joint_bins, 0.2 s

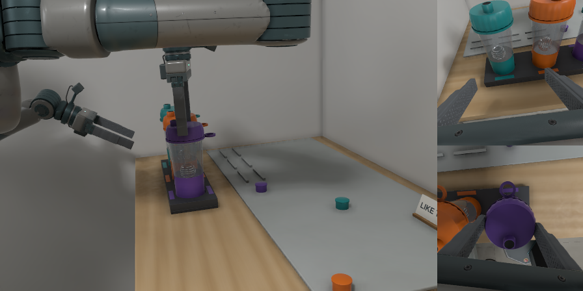R joints 83 75 -81 139 -90 93 136, 390 -359 206, 0 0 -100, -95 -31 0, 91. L joints 39 26 -65 124 29 -54 23, 528 -105 132, 43 -75 -50, -87 -50 0, 128. Torso joints 798. Base. Camera -541 -792 427, 90 34 -26, 33 -94 -7

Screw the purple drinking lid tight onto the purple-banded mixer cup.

126 127 127 128 126 127 128 163 128 128 128 128 128 128 128 255 128 128 128 128
